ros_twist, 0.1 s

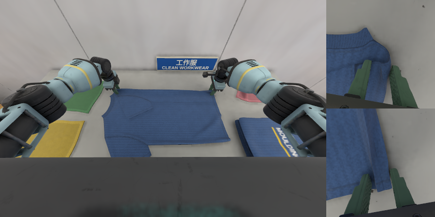R 669 -321 824, 14 -1 -99, 99 -1 14, 30. L 677 302 829, 15 -2 -99, 99 0 15, 30. Base. Head 0 55. Camera 156 0 1359, 57 0 -82, 0 -100 0

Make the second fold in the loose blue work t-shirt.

right_twist: {linear: {x: 0.024, y: -0.004, z: 0.030}, angular: {x: 0.00, y: -0.06, z: 0.00}}
right_gripper: {position: 0.030}
left_twist: {linear: {x: 0.030, y: 0.000, z: 0.030}, angular: {x: 0.00, y: 0.00, z: 0.00}}
left_gripper: {position: 0.030}
cmd_vel: {linear: {x: 0.000, y: 0.000}, angular: {z: 0.00}}
head: {pan: 0.00, tilt: 0.00}
